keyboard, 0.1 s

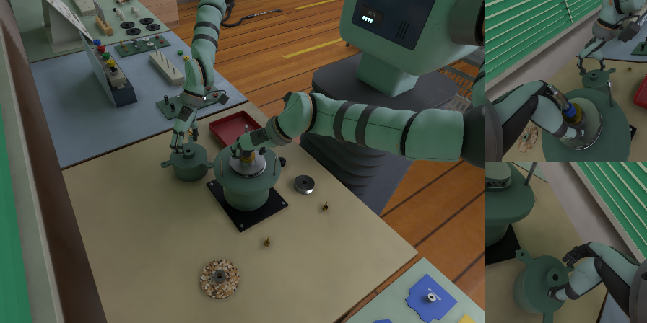R -148 583 615, 0 100 0, -53 0 -85, 52, tips 13 7 104, 20 72 105, 5 72 105. L 21 516 514, -7 95 32, 97 0 22, 36, tips 13 -6 105, 13 -72 105, 5 -37 62. Base. Camera 686, 1 73 69, 100 -2 0

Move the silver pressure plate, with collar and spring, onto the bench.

L> f4
